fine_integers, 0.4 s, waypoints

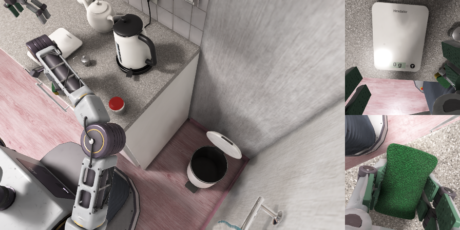R 421 267 935, -9 7 -99, 65 76 -1, 53. L 531 455 1122, 0 0 -100, 34 -94 0, 112. Camera 304 -419 1765, 32 24 -92, 61 -79 1
42078,26654,93460,-10550,-28472,-493,5305,53137,45470,112213,30936,5455,-1,11200

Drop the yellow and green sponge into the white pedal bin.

43107,23665,97460,-11883,-28842,-938,5124,53104,45408,112199,30934,5455,-1,11199
